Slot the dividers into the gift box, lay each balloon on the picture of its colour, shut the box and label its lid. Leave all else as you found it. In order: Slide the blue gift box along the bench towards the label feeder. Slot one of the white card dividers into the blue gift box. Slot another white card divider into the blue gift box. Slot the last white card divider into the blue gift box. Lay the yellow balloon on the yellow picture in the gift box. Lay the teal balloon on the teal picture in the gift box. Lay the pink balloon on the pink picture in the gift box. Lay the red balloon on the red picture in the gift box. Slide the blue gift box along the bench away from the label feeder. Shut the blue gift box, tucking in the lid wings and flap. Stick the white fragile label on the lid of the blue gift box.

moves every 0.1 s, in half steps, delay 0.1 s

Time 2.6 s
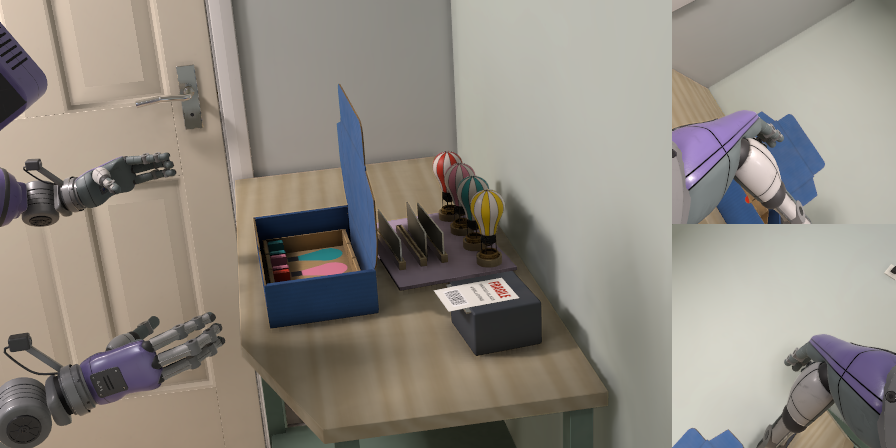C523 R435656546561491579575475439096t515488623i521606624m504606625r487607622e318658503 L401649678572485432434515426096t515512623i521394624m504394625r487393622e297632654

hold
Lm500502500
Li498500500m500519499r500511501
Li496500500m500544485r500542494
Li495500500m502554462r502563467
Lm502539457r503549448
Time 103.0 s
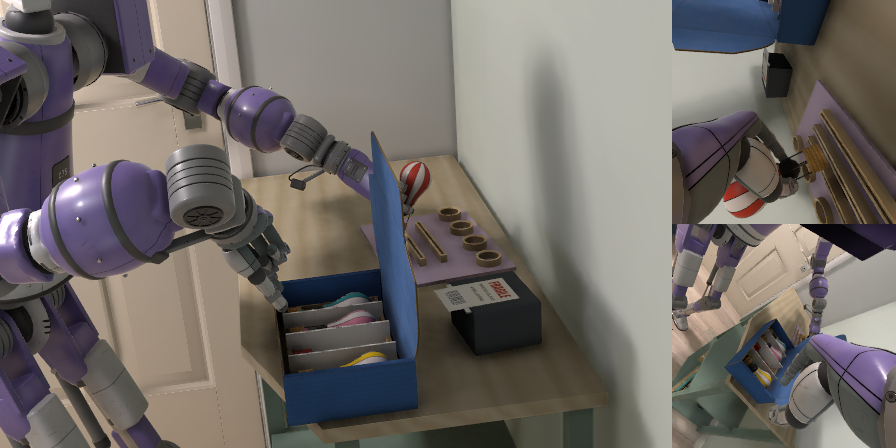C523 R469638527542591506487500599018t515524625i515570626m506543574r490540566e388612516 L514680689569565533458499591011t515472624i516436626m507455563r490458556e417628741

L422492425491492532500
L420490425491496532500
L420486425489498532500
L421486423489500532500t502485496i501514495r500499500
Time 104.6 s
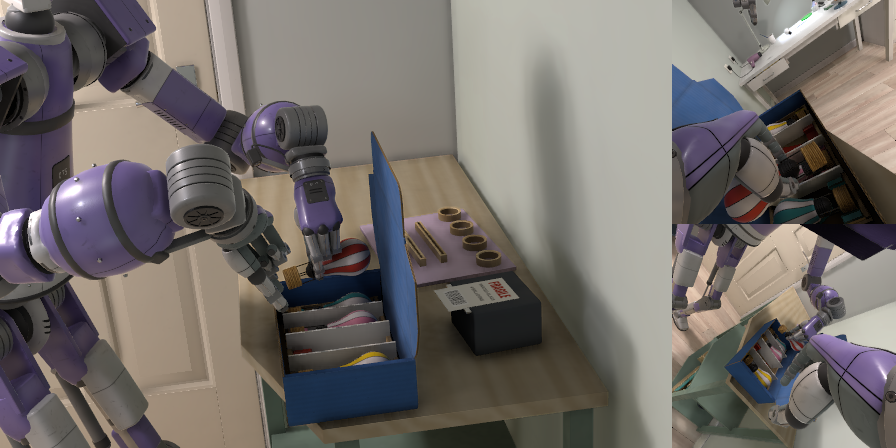C523 R469638527542591506487500599018t515524625i515570626m506543574r490540566e388612516 L478672611499600502480498598011t516472624i515436625m507455562r490457556e442645696

L524512408492510512500
L518526428493506507500
L512536455494504503500
L508542476
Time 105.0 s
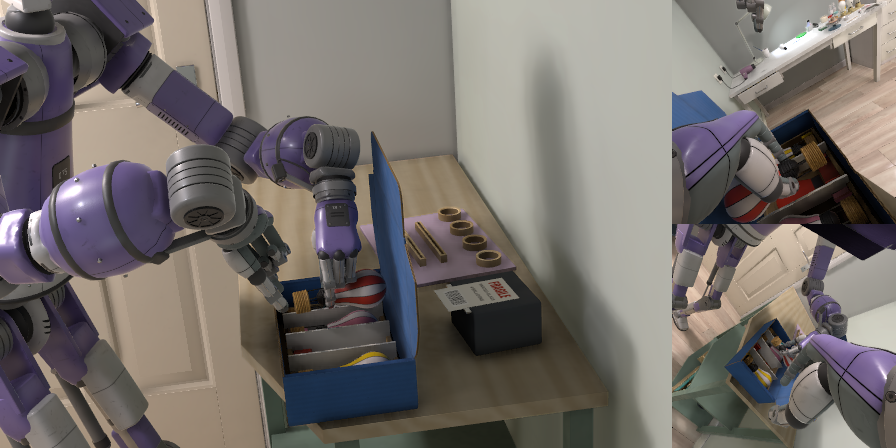C523 R469638527542591506487500599018t515524625i515570626m506543574r490540566e388612516 L482674592489599497488501599011t516472624i515436625m507455562r490457556e447643677

L505536493498500500500
L502524500
L500512502
hold
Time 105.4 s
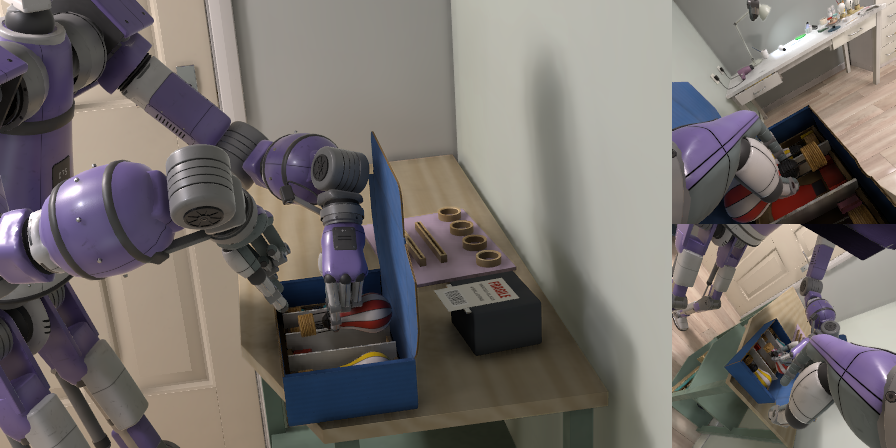C523 R469638527542591506487500599018t515524625i515570626m506543574r490540566e388612516 L483681589488599496489503599011t516472624i515436625m507455562r490457556e446644674

hold
L500500500
Lt500485496m500499500
L500504500
L500510500
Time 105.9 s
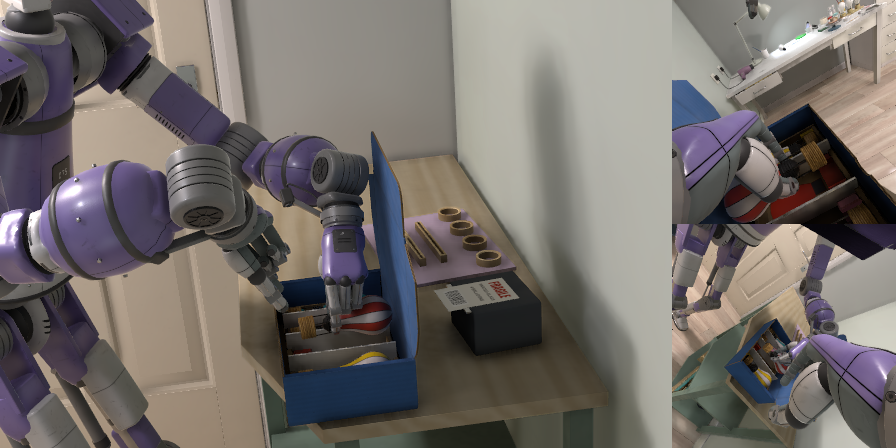C523 R469638527542591506487500599018t515524625i515570626m506543574r490540566e388612516 L483682589489599496489503599011t516472624i515436625m507455562r490457556e446644674

L498520502502504498500
L498526502
L498530502500504498500
L500528500500504500500
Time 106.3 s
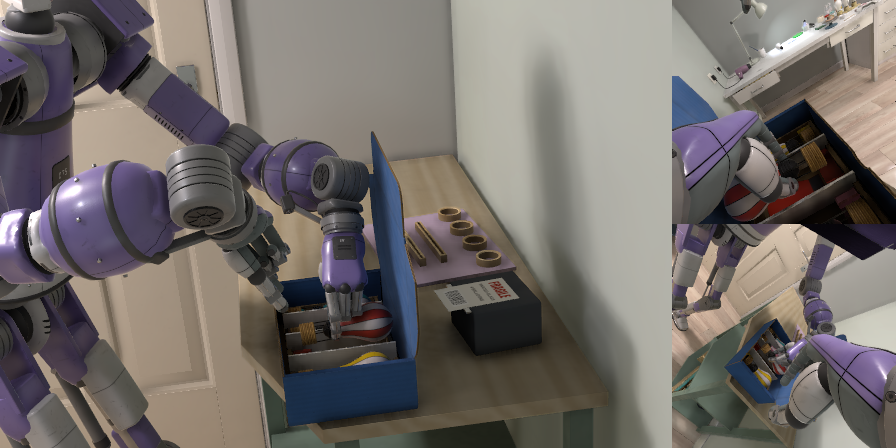C523 R469638527542591506487500599018t515524625i515570626m506543574r490540566e388612516 L483686589489599497491502600011t515472624i515436625m507455562r490457556e445645674

L500522500
L500514500
hold
L500502500500500498500
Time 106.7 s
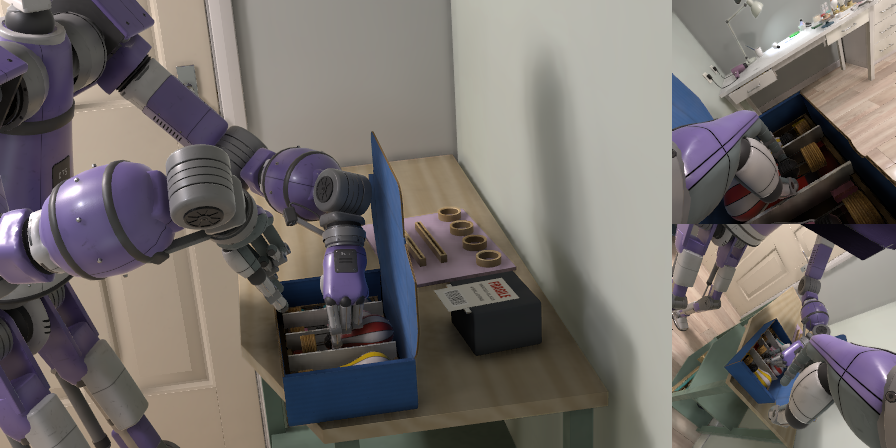C523 R469638527542591506487500599018t515524625i515570626m506543574r490540566e388612516 L483690589489599497492502600011t515472624i515436625m507455562r490457556e444645673

hold
hold
Lt501489497i502511497
Lt500496499i500504499
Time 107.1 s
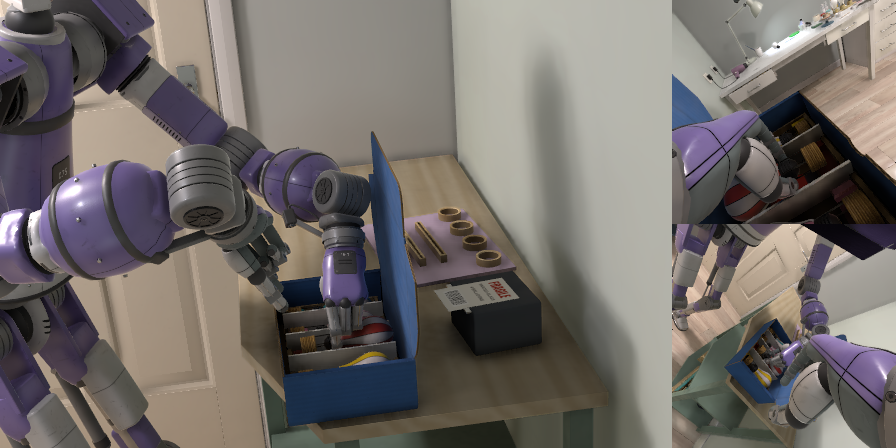C523 R469638527542591506487500599018t515524625i515570626m506543574r490540566e388612516 L483691589490599497493502600011t515472624i515436625m507455562r490457556e444645673

Lt500501500i500499500
Lt500501500i500499500
Lt500502500i500499500
Lt500503500i500498500
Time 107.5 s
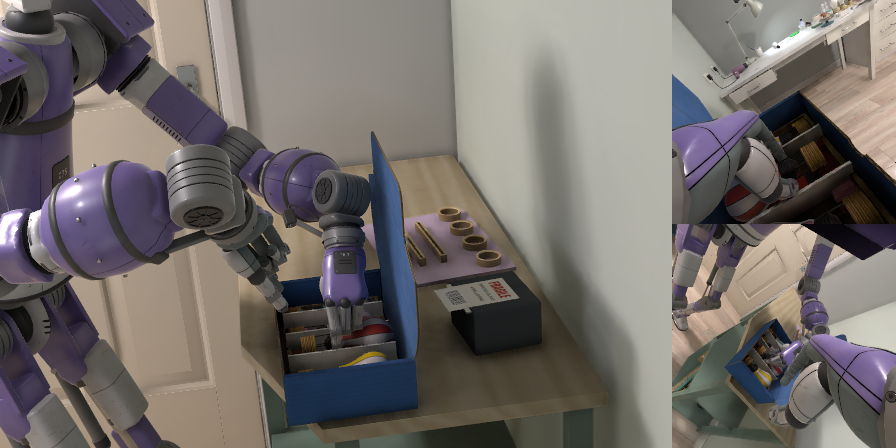C523 R469638527542591506487500599018t515524625i515570626m506543574r490540566e388612516 L483691589490599497492502600014t515473624i515434626m507455562r490457556e444645673

Lt500505500i500495500m500501502r500501502
Lt500506500i500495500m500501505r500501505
Lt500507500i500494500m500501506r500503506
Lt499507500m499500506r500502506
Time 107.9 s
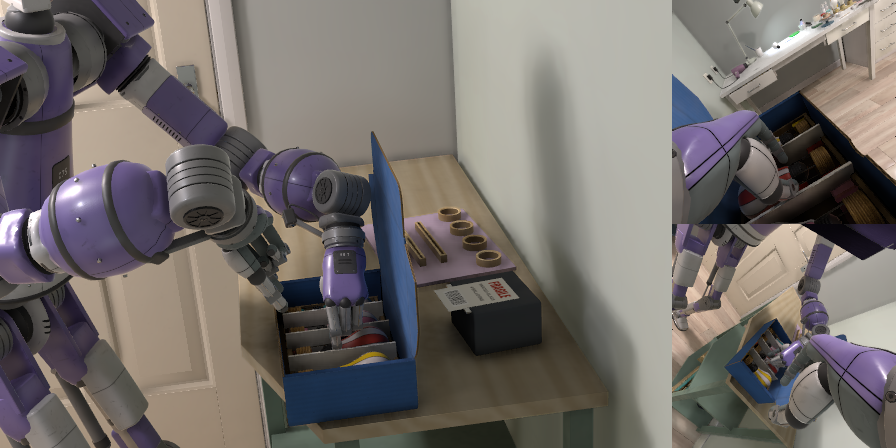C523 R469638527542591506487500599018t515524625i515570626m506543574r490540566e388612516 L483691589490599497492503600015t516474624i515433625m507456565r490458558e444645673

Li499493500m499499504r500501505
L500500500t499508501m500500502
L500498500i499492500m500500502r500500502
L500492500t499509501i499492501m500500502
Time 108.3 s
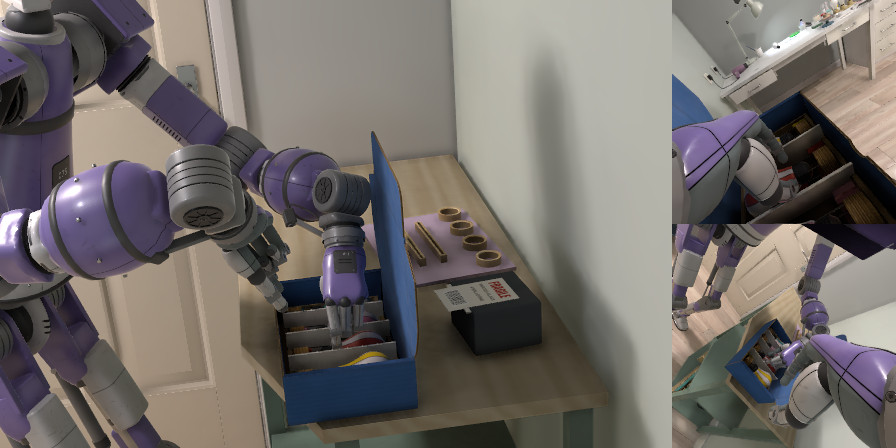C523 R469638527542591506487500599018t515524625i515570626m506543574r490540566e388612516 L483690589490599497492503600015t515474623i515432624m506456571r490460565e444645673

L500488500t499509501i499491501m500500502
L500476500m500500502
L500464500t500507501
L501448504i500496501m500501501
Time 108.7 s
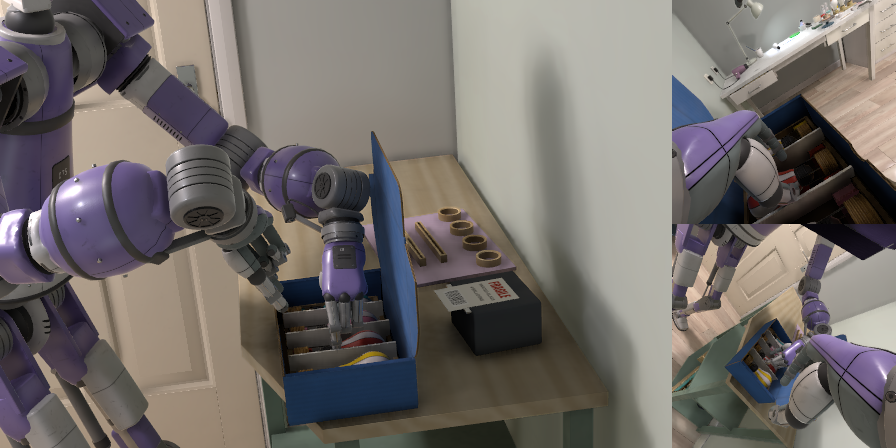C523 R469638527542591506487500599018t515524625i515570626m506543574r490540566e388612516 L483688589490599497492502600023t514479624i515427625m506456573r490460566e445645674

L500440512502500498500t500497500i500503500
L497444531502498489500t500494500i500506500
L495454552503498481500
L492472579504498475500
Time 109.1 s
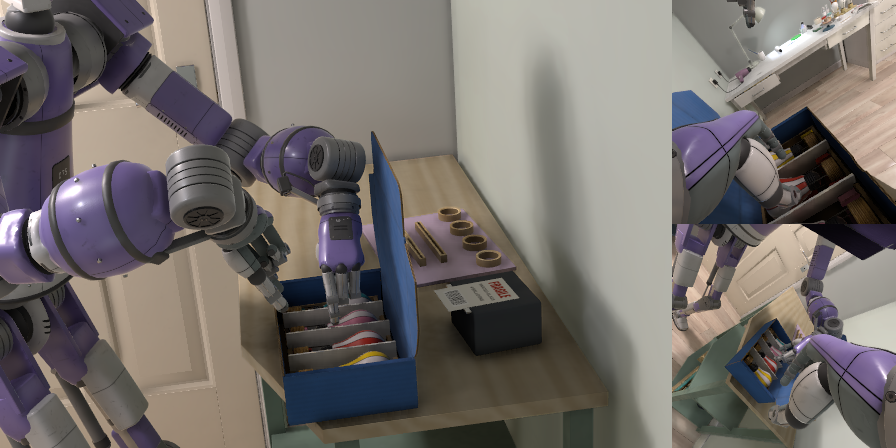C523 R469638527542591506487500599018t515524625i515570626m506543574r490540566e388612516 L483676592493600497492502600024t515480625i515426625m506457574r490460566e447643677

L490484595505498469500
L488492606506498464500i500501500
L489496608506498464500
L488498604506498466500
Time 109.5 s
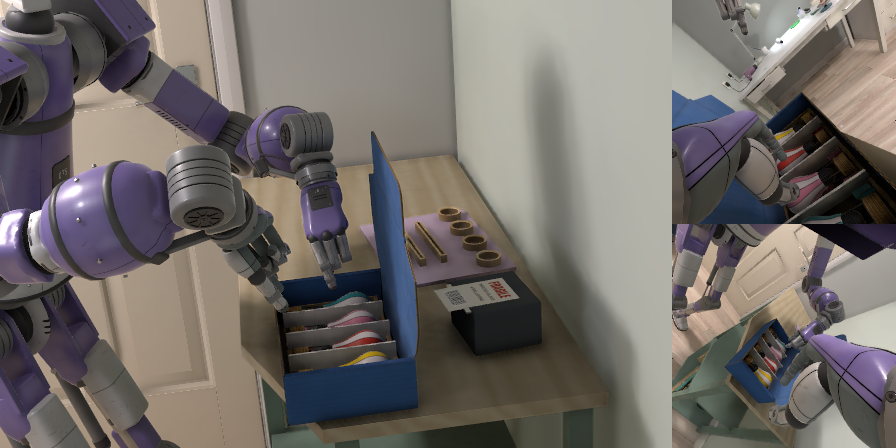C523 R469638527542591506487500599018t515524625i515570626m506543574r490540566e388612516 L482672611516599500490501600020t515478625i515429626m506457574r490460566e442645697

L491498597507498468500
L493496576506498475500
L494498556505498481500
L497500529
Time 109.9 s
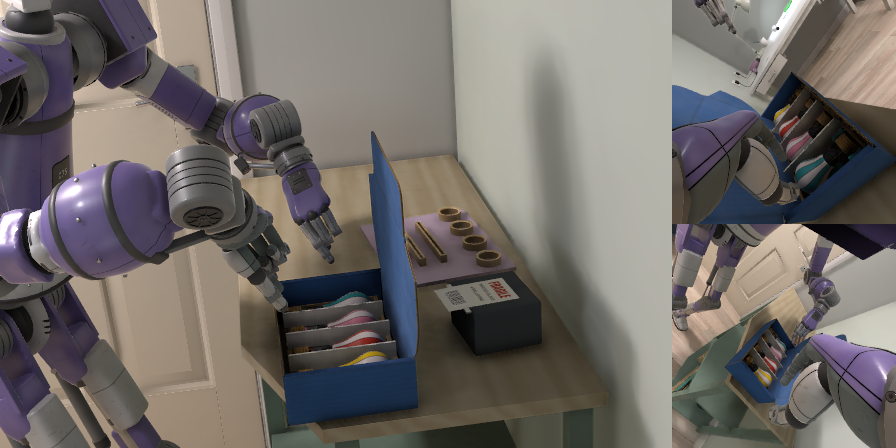C523 R469638527542591506487500599018t515524625i515570626m506543574r490540566e388612516 L481671631537593504489500599020t515478625i515429626m506457574r490460566e433642718

hold
L502500500500500500500
hold
hold
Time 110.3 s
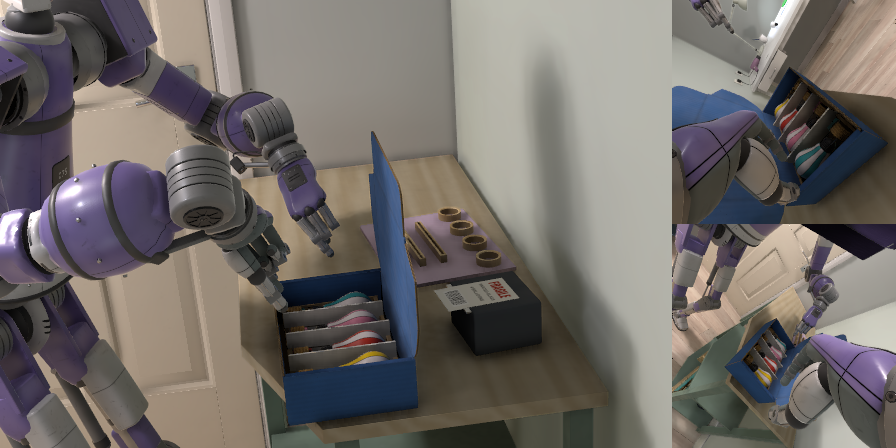C523 R469638527542591506487500599018t515524625i515570626m506543574r490540566e388612516 L481671634541591505489499599020t515478625i515429626m506457574r490460566e431640722

L502502498 B499500502
L503502493500502500500 B499499504
L504500487500504500500 B498499508
L507498483500504500500 B497498511
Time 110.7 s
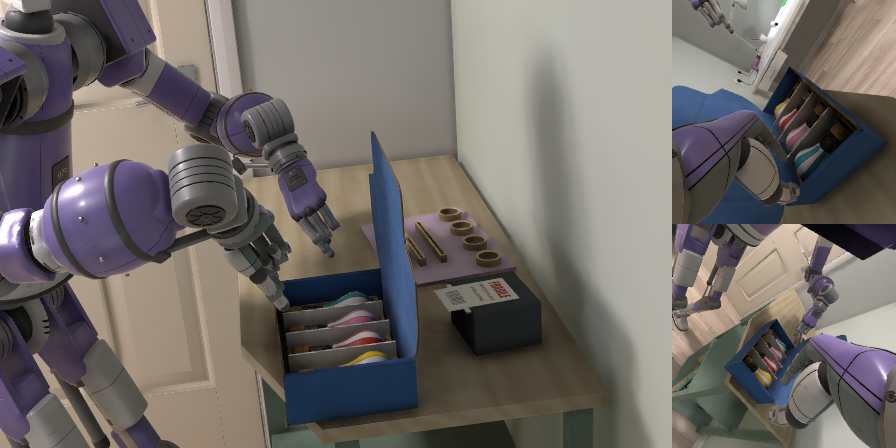C523 R470638528542591506486500599018t515524625i515570626m506543574r490540566e389612516 L481671634541591505489499599020t515478625i515429626m506457574r490460566e430641721

L509500480500506500500 B496498514
L510500476500506500500 B495497517
L511500472500508500500 B495497519
L511500472500508500500 B494497521
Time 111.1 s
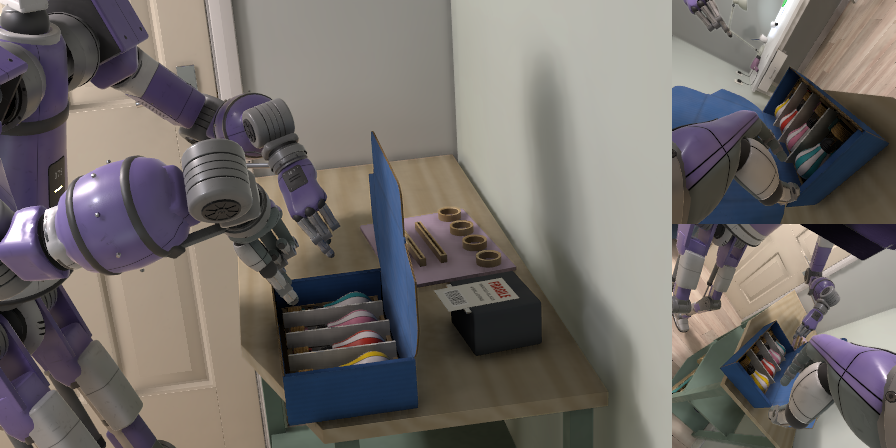C523 R472638532541591508482500598018t515524625i515570626m506543574r490540566e392612517 L481671634541591506488499599020t515478625i515429626m506457574r490460566e428642720

L512500467500510500500 B494497522
L513500469500510500500 B493497523
L514498467500510500500 B493496524
L514500467500508500500 B493496524
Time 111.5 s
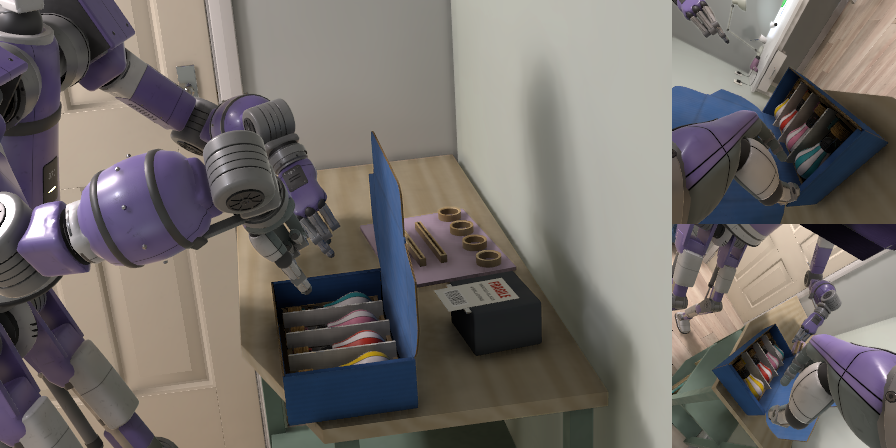C523 R476638538541591510475500597018t515524625i515570626m506543574r490540566e396612518 L481671634541591506489499599020t515478625i515429626m506457574r490460566e424642717

L514500465500508498500 B494496523
L512500467500508500500 B494497521
L511500472500508500500 B494497520
L512498476500508500500 B495498519
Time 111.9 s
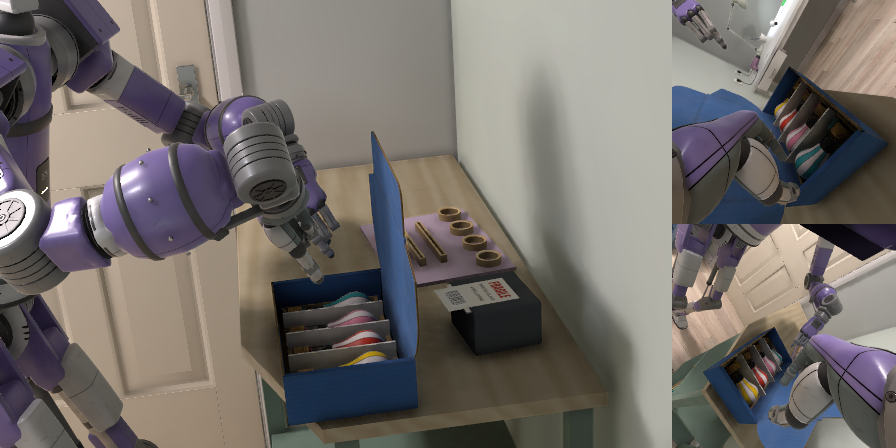C523 R479638545540591513469500595018t515524625i515570626m506543574r490540566e401612519 L481671634541591506488499599020t515478625i515429626m506457574r490460566e420643714

L508500478500508500500 B496498517
L509500480 B496498514
L508502486500504500500 B497498510
L504500489 B498499507
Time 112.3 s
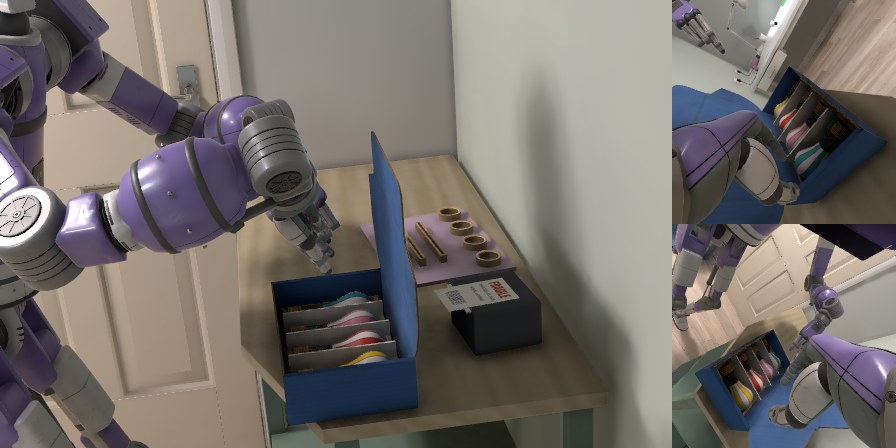C523 R481638550539591515465500593018t515524625i515570626m506543574r490540566e405612520 L481671635541591506488499599020t515478625i515429626m506457574r490460566e417642712

B499499504
L502500498
hold
hold
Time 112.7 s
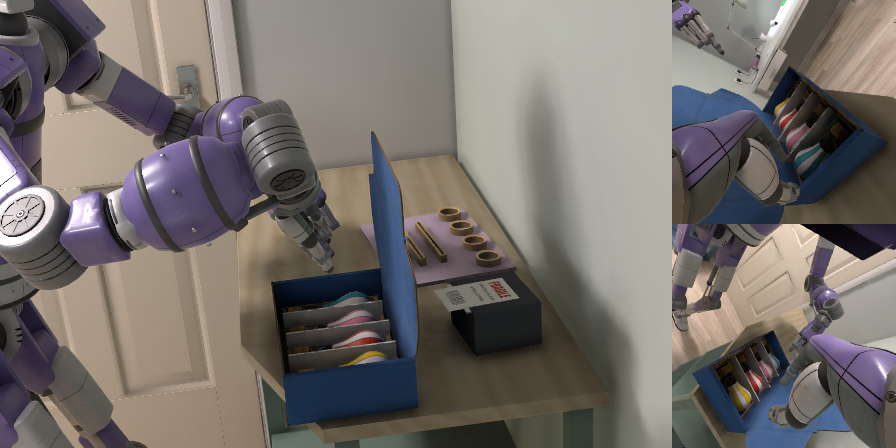C523 R482638550539591515464500593018t515524625i515570626m506543574r490540566e405612521 L481671634541591506488499599020t515478625i515429626m506457574r490460566e416642712

hold
L500508500t500498500i500501500
L502516500i500502500
L502532500
L502542502498502498500
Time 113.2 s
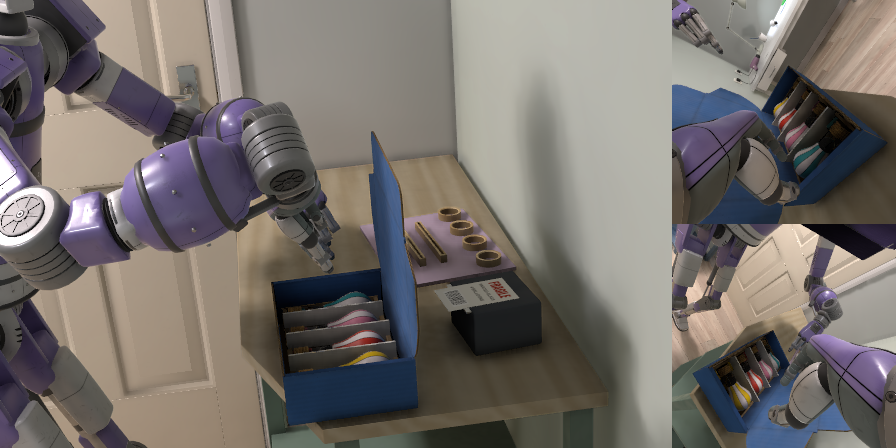C523 R482638550539591515464500593018t515524625i515570626m506543574r490540566e405612521 L481673634541591506488499599018t515476625i515429626m506457574r490460566e416643711

L502550502
L502550502
L500546500
L500536500
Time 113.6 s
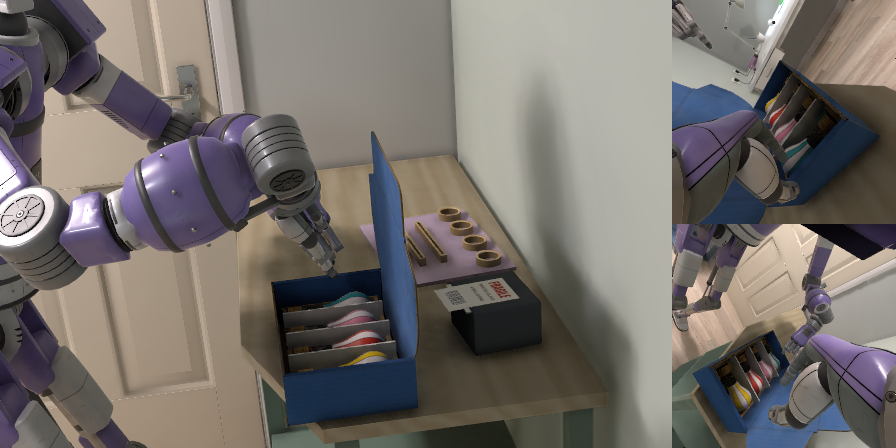C523 R481638550539591515464500593018t515524625i515570626m506543574r490540566e405612521 L482682634542591505489500599017t515476625i515430626m506457574r490460566e413645711

L500526500
L500516500
hold
hold
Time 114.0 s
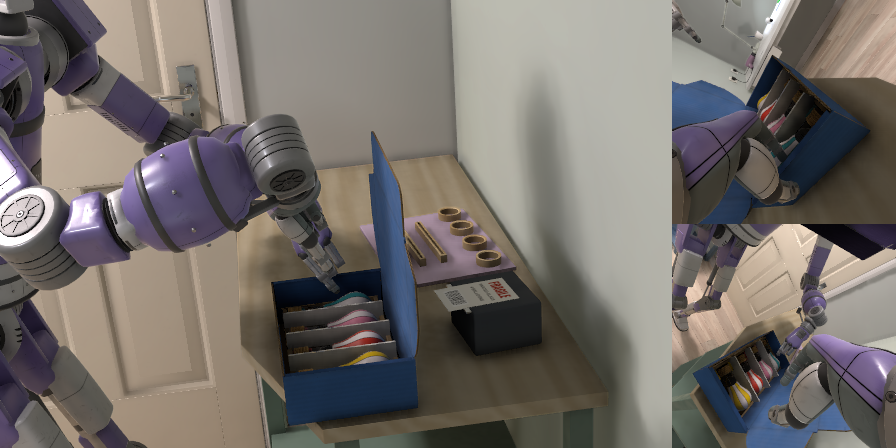C523 R482638550539591515464500593018t515524625i515570626m506543574r490540566e405612521 L482688635542591505489500599017t515476625i515430626m506457574r490460566e412647710

hold
L500500500t500494500i500506500
hold
Lt500494500i500506500
Lt500494500i500506500
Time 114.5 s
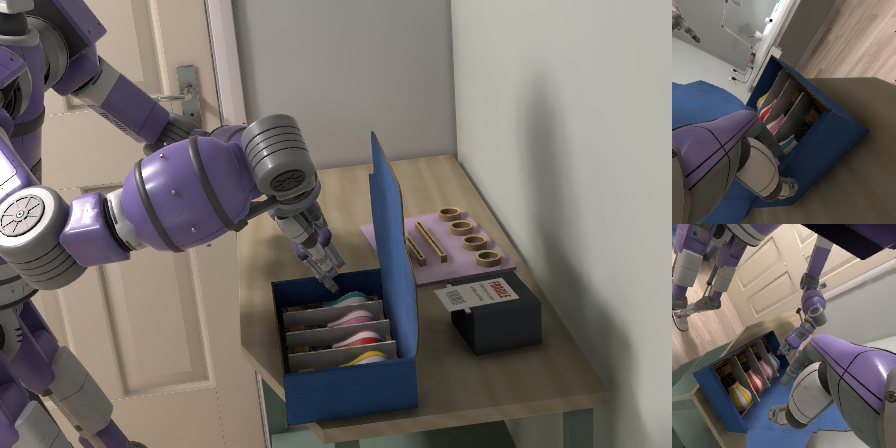C523 R482638550539591515464500593018t515524625i515570626m506543574r490540566e405612521 L482688634542591505489500599010t515471625i515435626m506457574r490460566e412647710

Lt500494500i501506500
Lt500494500i501506500
Lt500498500i501506500
Lt500500499i500506500
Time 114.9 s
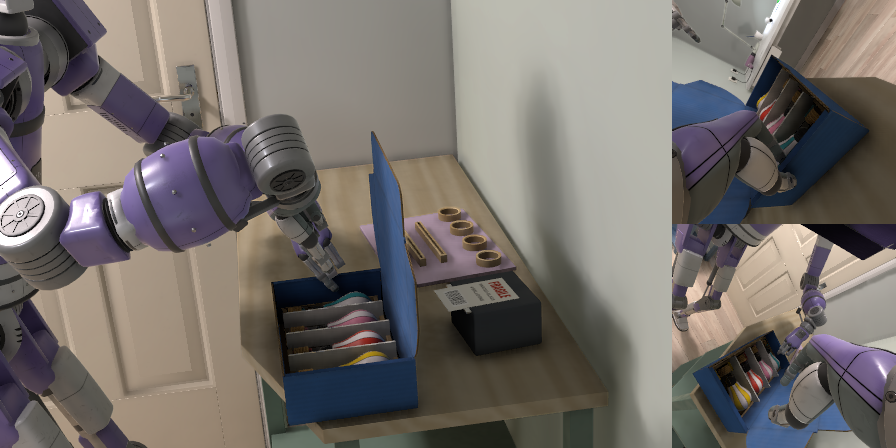C523 R482638550539591515464500593018t515524625i515570626m506543574r490540566e405612521 L482688635542591505489500599001t515466625i516442626m506457574r490460566e412647710

Lt500496499i500503499
Lt501489497i501508497m500500499r500500499
Lt502482495i503514494m500500497r500500497
Lt502478492i503516492
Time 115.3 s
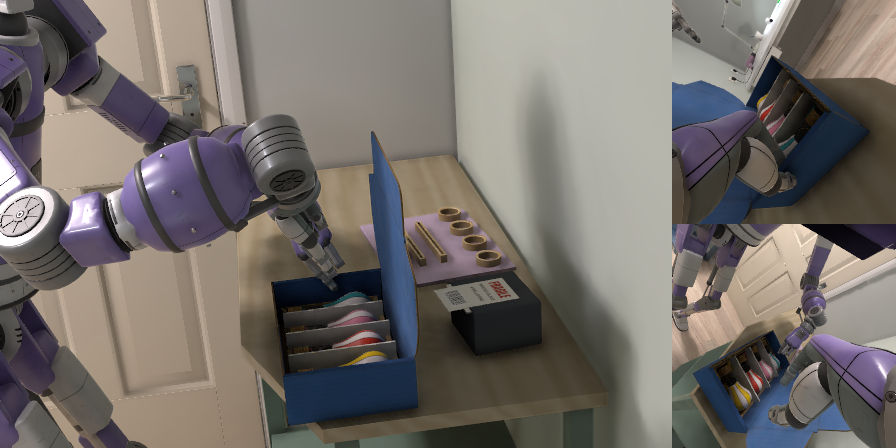C523 R482638550539591515464500593018t515524625i515570626m506543574r490540566e405612521 L482688634542591505489500599000t515466625i516446626m506457573r490460565e412647710

Lm500500497r500500497
Lm500500497r500500497
L500500500t502481493m500500497
L499500504i503518493m500500497r500500497
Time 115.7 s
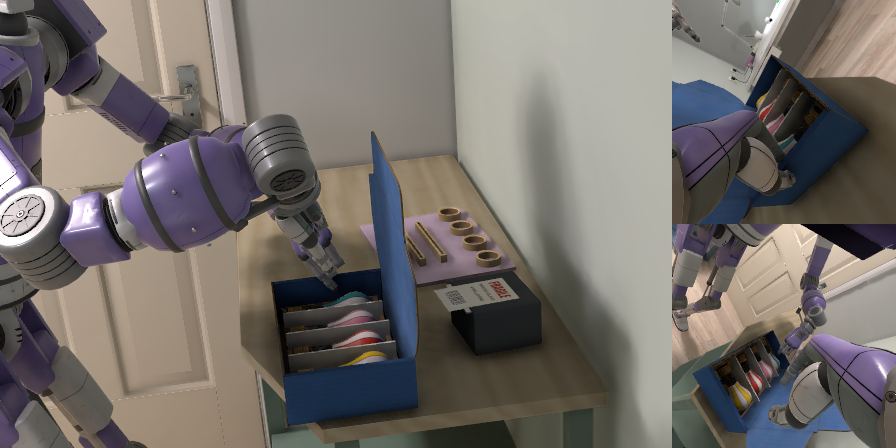C523 R482638550539591515464500593018t515524625i515570626m506543574r490540566e405612521 L482688635542591505489500599000t515463624i516444626m506457569r490460561e412647711

L497500517
L495500531t502483494m500500497r500499497
L495500552
L496500570t502485495i504520492m500500497r500499498
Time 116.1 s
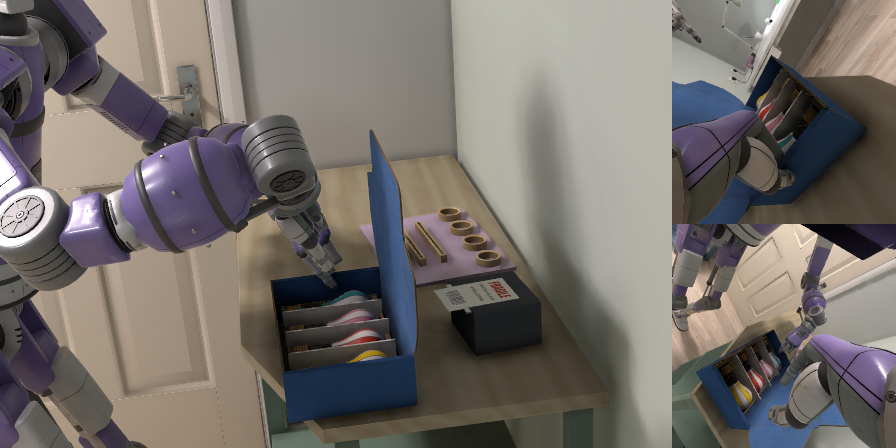C523 R482638550539591515464500593018t515524625i515570626m506543574r490540566e405612520 L481688640542591504489500599000t515462624i516442626m506456566r490459557e410646715

L494500582
L492500591
L490502593m500499499r500499499
L491502597
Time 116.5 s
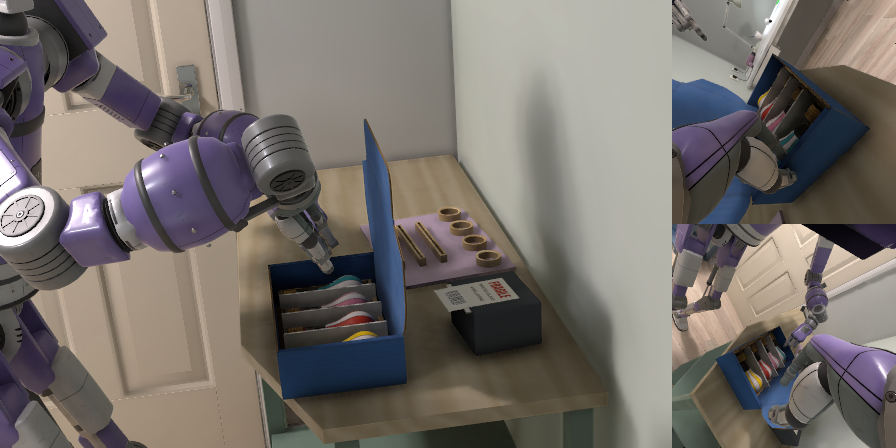C523 R482638550539591515464500593018t515524625i515570626m506543574r490540566e405612521 L480688655542591504489501599000t517462624i520443627m506456564r490458556e406642724

L492502595
L493502597
L491502597
L491502597
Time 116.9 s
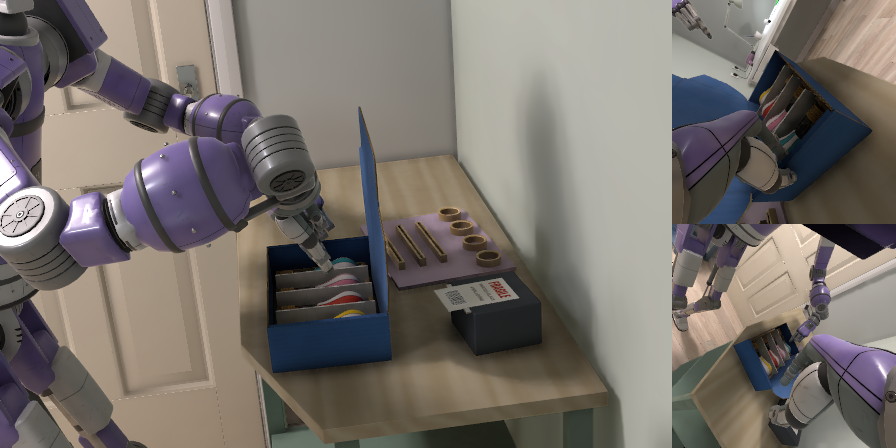C523 R482638550539591515464500593018t515524625i515570626m506543574r490540566e405612521 L478688673542591504489501599000t517462624i520443627m506456563r490457556e399634736

L491502597
L493502599
L492502591
L493502587
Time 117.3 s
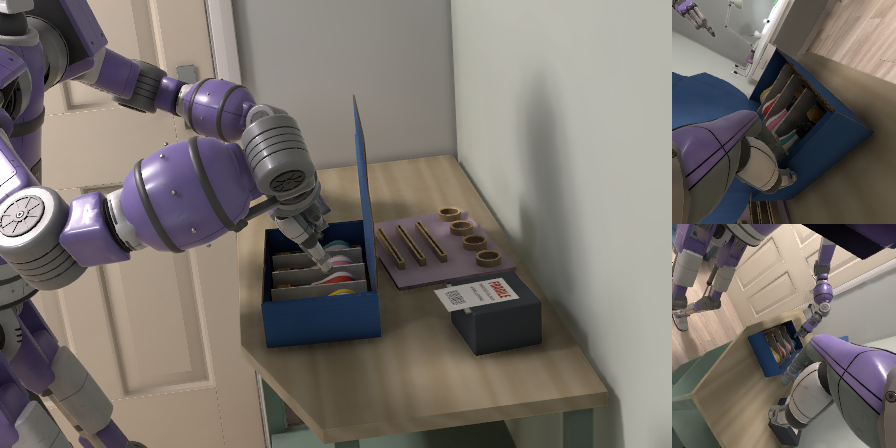C523 R481638550539591515464500593018t515524625i515570626m506543574r490540566e405612521 L477688693542591504489501599000t517462624i520443627m506456563r490457556e393627744

L493502576
L494502560t501485494i499520491m500499500
L495502541
L499502527
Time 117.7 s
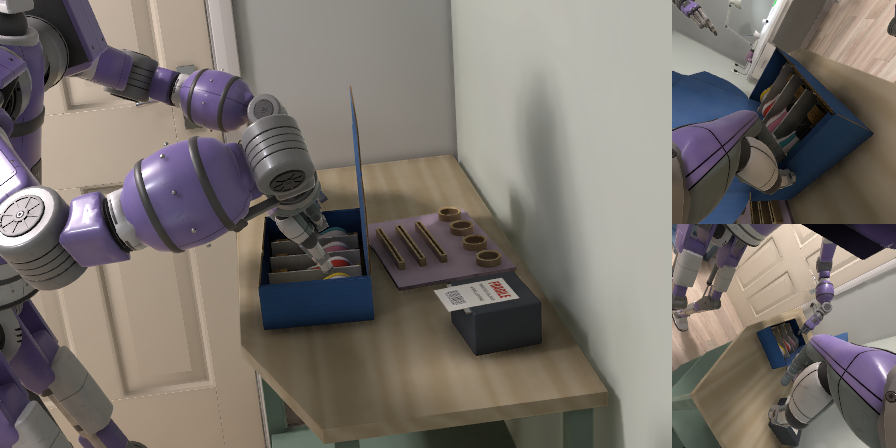C523 R481638550539591515464500593018t515524625i515570626m506543574r490540566e405612521 L475688707542591504489500599000t514463624i516444626m506455563r490457556e388622748

L500500514t505483494
hold
hold
L500500502500500500500
hold
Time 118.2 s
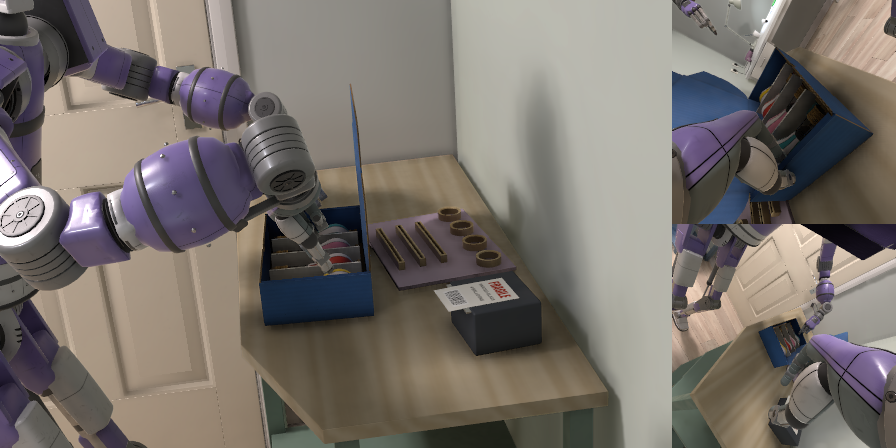C523 R482638550539591515464500593018t515524625i515570626m506543574r490540566e405612520 L475688709542591505489500599000t515463624i516444626m506455563r490457556e388621748

hold
Lt502492498i501510497
Lt499500500i499500500
Lt500501500i500499500
L500500500t500502500i500499500
Lt501502500i500499500
Lt501503500i500498500
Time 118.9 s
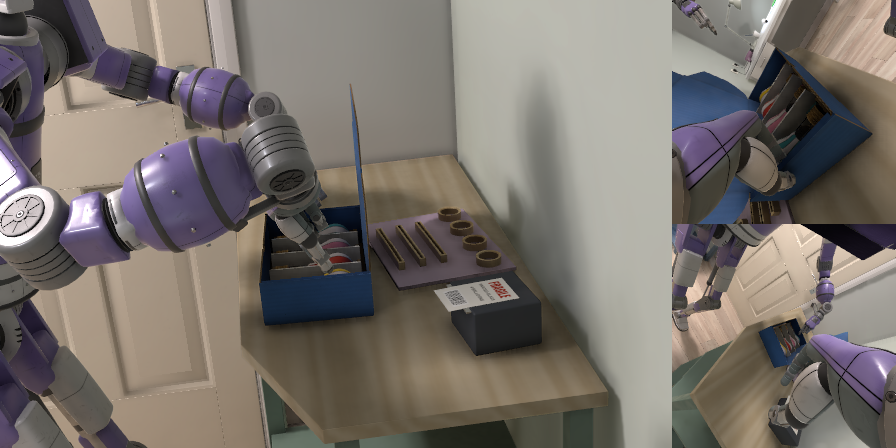C523 R482638550539591515464500593018t515524625i515570626m506543574r490540566e405612521 L475688709542591504489500599002t514465625i516441626m506455563r490457556e388621748

Lt500508500i499492499m500502503r500501504
Lt500510500i499489499m500500504r500501505
Li499492499m500500505r500501506
Lm500500503r500501505
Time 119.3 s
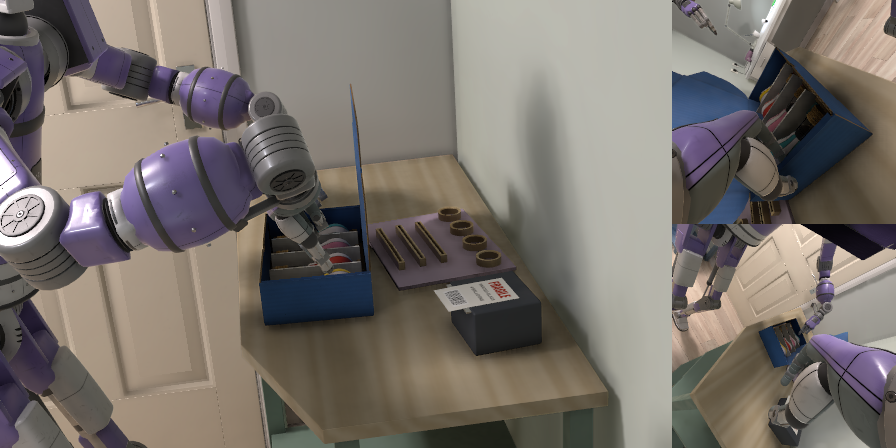C523 R482638550539591515464500593018t515524625i515570626m506543574r490540566e405612521 L475688709542591505489500599012t515472625i515434626m507456566r490458559e388621748

Lm500503505r500501505
Lm500502505
L500498500m500500505
L500496500m500499502
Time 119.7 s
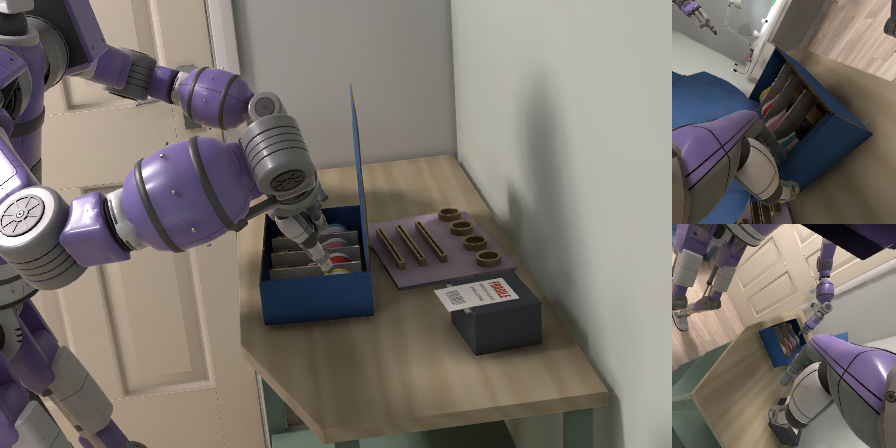C523 R482638550539591515464500593018t515524625i515570626m506543574r490540566e405612521 L475688709542591505489500599017t515476625i515430625m507458572r490460565e388621748

L500486500m500499501
L500474500
L500456500
L498440498500502500500
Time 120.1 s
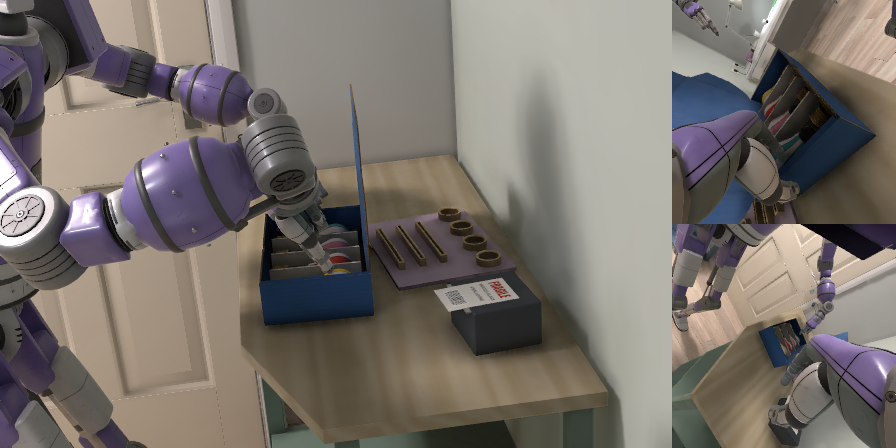C523 R482638550539591515464500593018t515524625i515570626m506543574r490540566e405612521 L475685709542591505489500599017t515476625i515430625m507457574r490460566e388620749

L492422501500506498500
L484412503499514496500
L472408503499520494500
L464412504499526492500
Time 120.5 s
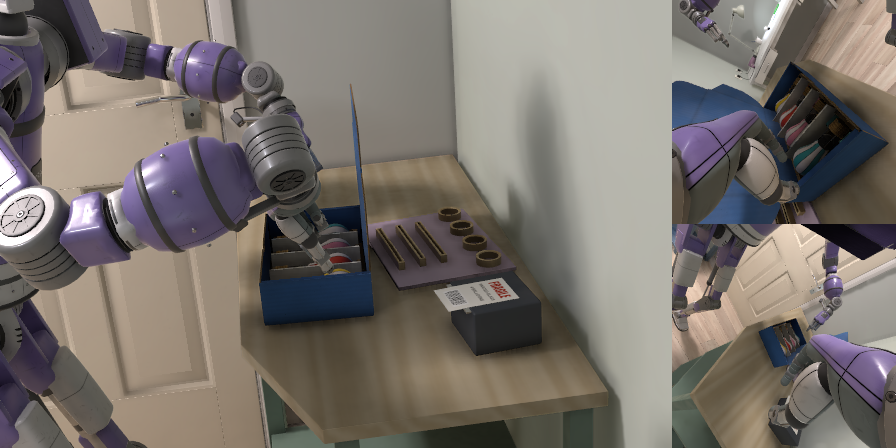C523 R482638550539591515464500593018t515524625i515570626m506543574r490540566e405612521 L474670709544590503494500600018t515476625i515430625m507457574r490460566e386611753

L466426504499528494500
L472444503499524494500
L484466501497514496500
L492484499
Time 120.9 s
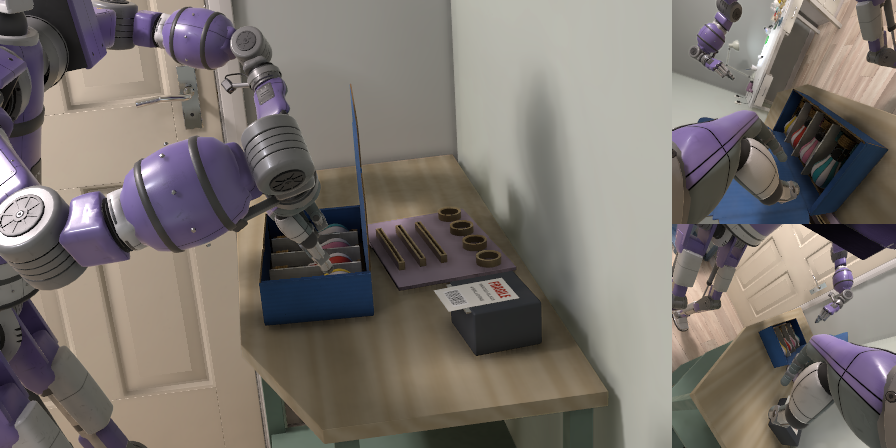C523 R481638550539591515464500593018t515524625i515570626m506543574r490540566e405612521 L467655710548588494511500599018t515476625i515430625m507457574r490460566e382595757

L498496500
hold
hold
hold
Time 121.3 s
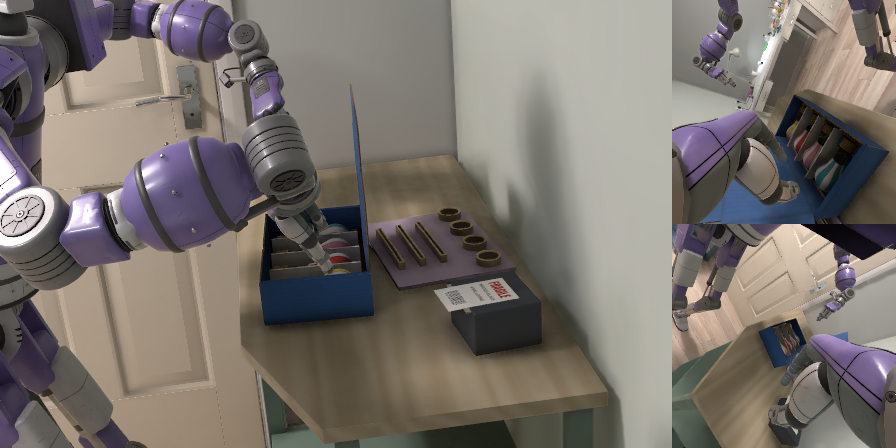C523 R482638550539591515464500593018t515524625i515570626m506543574r490540566e405612521 L466653709548587492514501599018t515476625i515430625m507457574r490460566e381592757

hold
Re497486492
Re494474487
Re493468485
Re494468487
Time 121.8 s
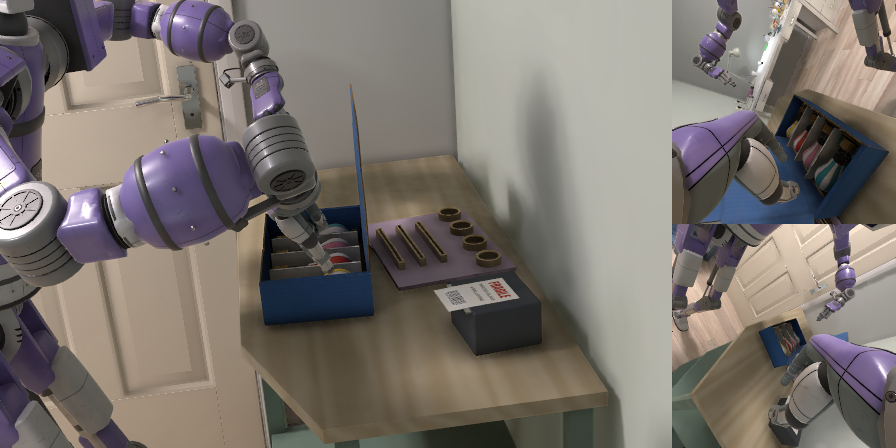C523 R482638550539591515464500593018t515524625i515570626m506543574r490540566e405609519 L466653709548587492514501599018t515476625i515430625m507457574r490460566e381592757

Re494468489
Re494472491 L502500500
R502504502503500495500 L509496503500504498500
R507512505508500488500 L521490506497510494500
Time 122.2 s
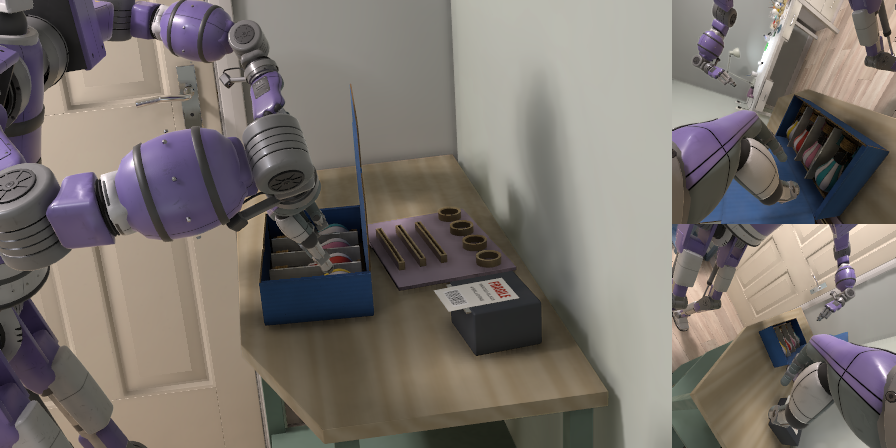C523 R482638550539591515464500593018t515524625i515570626m506543574r490540566e404603517 L466653709548587492514501599018t515476625i515430625m507457574r490460566e381593757

R516522507518500476500 L547476512494518489500e530574485
R522532512526500463500 L568462516493528485500
R528542519530504454500 L582450516496536487500
R531544525534508449500 L588446515501542492500
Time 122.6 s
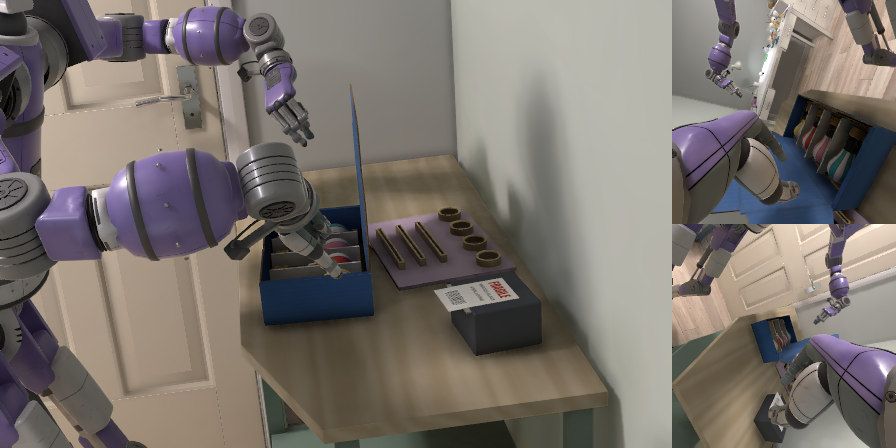C523 R485642552553581525463495593018t515524625i515570626m506543574r490540566e400607516 L475648711552583483526504596018t515476625i515430625m507457574r490460566e388607754

R533544535533512447500 L581452508505540495500
R534544545535518445500 L572462504508536499500
R535540559531528446500e465578522 L551478499506524501500
R535534569528538450500e464592537 L530496497504512501500
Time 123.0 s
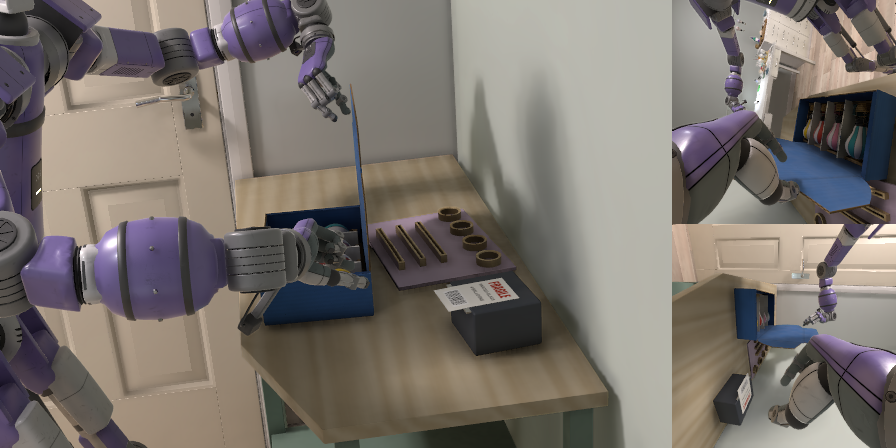C523 R493650560580549535468486594018t515524625i515570626m506543574r490540566e392619517 L491638713549581469552501585018t515476625i515430625m507457574r490460566e413612740

R533526584523548457500 L512506498
R529516594518556466500 L504504501502500500500
R526502603510560478500
R522492612506562489500
